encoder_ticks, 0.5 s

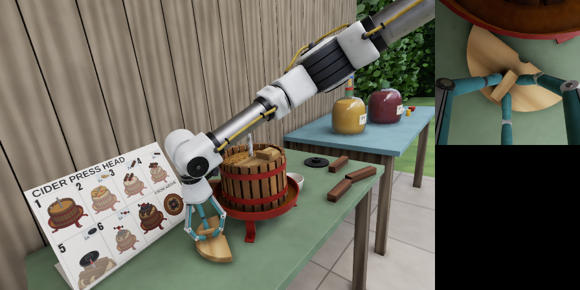R joints 62 13 -94 56 62 -74 -85, 667 -133 44, 5 -19 -98, -72 68 -16, 23, tips 0 -15 200, 13 12 199, -18 9 198. Torso joints 479. Base. Camera 314 338 493, 49 -82 -30, -87 -47 -14
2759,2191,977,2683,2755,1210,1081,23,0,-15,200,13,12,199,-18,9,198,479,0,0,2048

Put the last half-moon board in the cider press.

2850,2220,997,2761,2801,1129,1048,8,0,3,195,12,0,197,-20,-1,197,479,0,0,2048
